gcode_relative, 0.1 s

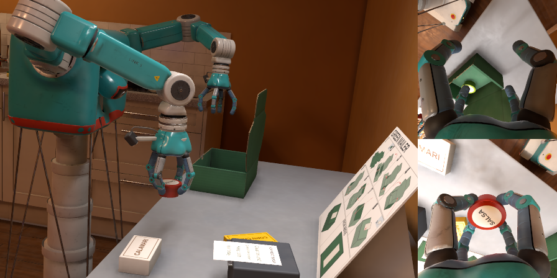R 397 -470 112, 1 -1 -100, 35 94 0, 42, tips 0 -28 123, 27 0 123, 0 28 122, -28 0 123. L 442 193 192, 0 -11 -99, 13 99 -11, 95, tips 0 54 123, 55 0 123, 0 -54 123, -54 0 123. Base. Camera 547 -1447 433, -7 98 -21, 99 9 9

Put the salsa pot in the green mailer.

T1 G91 G1 X1.2 Y4.6 Z3.0 A0.0 B0.0 C1.0 S27.1
T2 G91 G1 X0.0 Y0.0 Z0.0 A0.0 B0.0 C0.0 S95.5
